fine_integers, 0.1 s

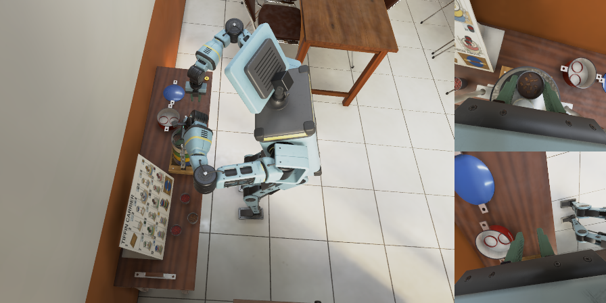R 467 -251 149, 0 0 -100, -100 0 0, 28. L 529 39 199, 47 1 -88, 0 -100 -1, 50. Base. Camera 383 841 1586, -7 -47 -88, -99 -4 10
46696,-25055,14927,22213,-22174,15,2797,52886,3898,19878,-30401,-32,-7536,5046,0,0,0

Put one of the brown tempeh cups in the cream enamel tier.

46678,-25021,14947,22215,-22175,19,2797,52885,3899,18678,-30400,-33,-7549,4556,-3,9,1
